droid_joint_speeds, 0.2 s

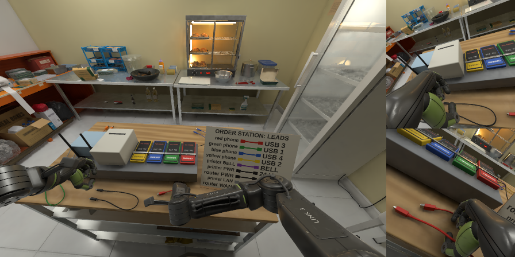R joints 57 6 -102 104 16 -86 111, 356 108 2, 0 18 -98, 100 0 0, 13, tips 17 27 106, 17 67 108, 6 44 74, -10 40 66, -21 39 60. L joints 51 113 -66 142 54 -44 82, 327 374 197, 10 -23 -97, -91 -42 0, 10, tips 18 -30 106, 18 -65 107, 6 -44 74, -10 -40 66, -21 -39 59. Torso joints 469. Base. Head 4 39. Camera 107 9 629, 78 5 -63, 7 -100 0

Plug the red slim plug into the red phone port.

[0.02, -0.15, 0.09, -0.21, 0.07, 0.04, -0.09, 0.89, 0.000, 0.000, 0.000, 0.001, -0.007, -0.002, 0.000, 0.000, 0.000, 0.000, 0.000, 0.000, 0.001, 0.002, -0.005, 0.00, 0.00, 0.00, 0.00, 0.00, 0.00, 0.00, 0.89, 0.000, 0.000, 0.000, 0.000, 0.000, 0.000, 0.000, 0.000, 0.000, 0.000, 0.000, 0.000, 0.000, 0.000, 0.000, -0.001, 0.000, 0.000, 0.00, 0.00, 0.00]
